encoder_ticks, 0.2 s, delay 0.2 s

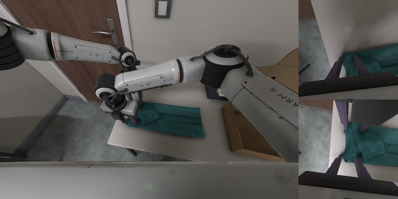R joints 87 -9 -101 87 -93 84 -73, 344 100 21, 2 -8 -100, -18 -98 7, 50. L joints 100 19 -118 86 -70 67 49, 462 75 23, -12 -5 -99, -17 -98 7, 47. Torso joints 332. Base. Head 0 54. Camera 143 0 491, 58 0 -81, 0 -100 0
3037,1948,896,3041,988,3000,1218,50,3181,2260,703,3026,1250,2806,2606,47,332,0,0,2048,2049,2667

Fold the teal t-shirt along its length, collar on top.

3028,1946,887,3037,980,2992,1218,50,3171,2257,700,3018,1244,2798,2604,47,332,0,0,2048,2048,2665
